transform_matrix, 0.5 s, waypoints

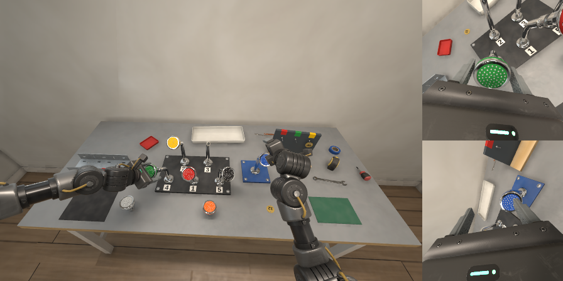R 623 -221 305, 80 0 -60, -52 -49 -70, 87. L 580 290 186, 66 -25 -71, -66 -65 -38, 74. Base. Head 3 45. Camera 132 4 837, 71 3 -70, 5 -100 0
right matrix: 0.293 -0.520 0.802 0.623 -0.870 -0.493 -0.001 -0.221 0.396 -0.698 -0.597 0.305; gripper: 0.087
left matrix: 0.366 -0.656 0.660 0.580 -0.712 -0.654 -0.255 0.290 0.599 -0.377 -0.706 0.186; gripper: 0.074
base: 0.000 0.000 0.000
head: 0.048 0.778

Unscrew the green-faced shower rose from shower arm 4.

right matrix: 0.294 -0.520 0.802 0.623 -0.870 -0.493 -0.001 -0.221 0.396 -0.698 -0.597 0.305
left matrix: -0.492 -0.568 0.660 0.580 -0.858 0.448 -0.253 0.290 -0.151 -0.690 -0.708 0.186
